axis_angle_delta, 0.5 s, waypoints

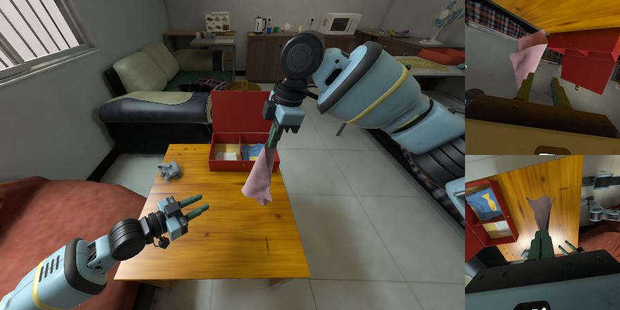R 548 -111 955, 0 8 -100, -100 -4 0, 2. L 469 101 762, 59 -77 -24, 79 61 -2, 35. Base. Head 0 45. Camera 220 0 1233, 71 0 -71, 0 -100 0

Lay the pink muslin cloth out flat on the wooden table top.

right position: 0.0 0.0 0.0; gripper: 0.3
left position: -0.3 -3.1 1.2; rotation: -0.32 -0.56 -0.77 3.6
base: 0.0 0.0 0.0
head: 0.1 0.0
